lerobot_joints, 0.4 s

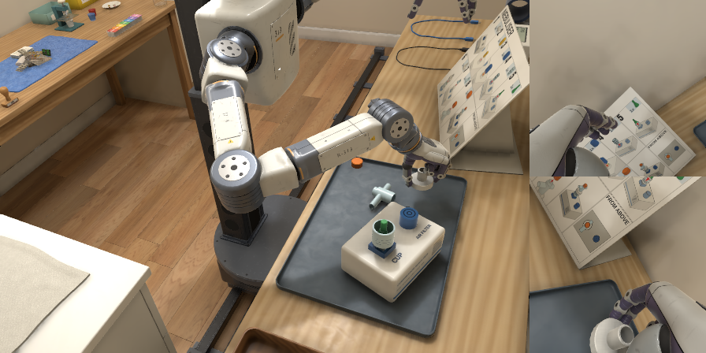R joints 62 59 -62 110 73 -62 8, 548 -216 75, 0 -1 -100, 78 63 -1, 45, tips 15 16 124, 24 76 125, 7 76 125, -10 40 60, -21 40 54. L joints 121 19 -82 95 85 -97 76, 513 -3 371, 0 0 -100, -100 0 0, 96, tips 15 12 123, 21 -106 124, 4 -106 125, -13 -107 122, -28 -104 102. Torso joints 608. Camera 617 -1060 796, -38 66 -65, 90 41 -10
{"right_j1.pos": 62.3, "right_j2.pos": 58.9, "right_j3.pos": -61.7, "right_j4.pos": 109.6, "right_j5.pos": 73.0, "right_j6.pos": -62.0, "right_j7.pos": 8.4, "right_grip.pos": 47, "right_thumb_x.pos": 14.6, "right_thumb_y.pos": 15.8, "right_thumb_z.pos": 124.3, "right_index_x.pos": 24.4, "right_index_y.pos": 76.2, "right_index_z.pos": 125.2, "right_middle_x.pos": 6.7, "right_middle_y.pos": 76.3, "right_middle_z.pos": 124.9, "right_ring_x.pos": -10.0, "right_ring_y.pos": 40.4, "right_ring_z.pos": 59.7, "right_little_x.pos": -21.4, "right_little_y.pos": 39.9, "right_little_z.pos": 54.1, "left_j1.pos": 120.7, "left_j2.pos": 18.8, "left_j3.pos": -81.9, "left_j4.pos": 95.2, "left_j5.pos": 84.6, "left_j6.pos": -96.5, "left_j7.pos": 75.8, "left_grip.pos": 100, "left_thumb_x.pos": 15.1, "left_thumb_y.pos": 12.0, "left_thumb_z.pos": 123.1, "left_index_x.pos": 21.1, "left_index_y.pos": -105.7, "left_index_z.pos": 124.2, "left_middle_x.pos": 4.0, "left_middle_y.pos": -106.2, "left_middle_z.pos": 125.3, "left_ring_x.pos": -12.5, "left_ring_y.pos": -106.9, "left_ring_z.pos": 121.5, "left_little_x.pos": -28.1, "left_little_y.pos": -104.4, "left_little_z.pos": 102.2, "t1.pos": 608.5}

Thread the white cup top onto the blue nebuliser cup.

{"right_j1.pos": 64.6, "right_j2.pos": 61.1, "right_j3.pos": -56.4, "right_j4.pos": 95.7, "right_j5.pos": 102.8, "right_j6.pos": -73.7, "right_j7.pos": -41.6, "right_grip.pos": 32, "right_thumb_x.pos": 15.7, "right_thumb_y.pos": 30.9, "right_thumb_z.pos": 122.2, "right_index_x.pos": 23.5, "right_index_y.pos": 68.1, "right_index_z.pos": 124.1, "right_middle_x.pos": 6.5, "right_middle_y.pos": 69.0, "right_middle_z.pos": 123.1, "right_ring_x.pos": -9.9, "right_ring_y.pos": 42.1, "right_ring_z.pos": 56.0, "right_little_x.pos": -21.6, "right_little_y.pos": 41.7, "right_little_z.pos": 50.9, "left_j1.pos": 120.7, "left_j2.pos": 18.8, "left_j3.pos": -81.9, "left_j4.pos": 95.2, "left_j5.pos": 84.6, "left_j6.pos": -96.6, "left_j7.pos": 75.8, "left_grip.pos": 100, "left_thumb_x.pos": 15.1, "left_thumb_y.pos": 12.0, "left_thumb_z.pos": 123.1, "left_index_x.pos": 21.1, "left_index_y.pos": -105.7, "left_index_z.pos": 124.2, "left_middle_x.pos": 4.0, "left_middle_y.pos": -106.2, "left_middle_z.pos": 125.3, "left_ring_x.pos": -12.5, "left_ring_y.pos": -106.9, "left_ring_z.pos": 121.5, "left_little_x.pos": -28.1, "left_little_y.pos": -104.4, "left_little_z.pos": 102.2, "t1.pos": 608.5}
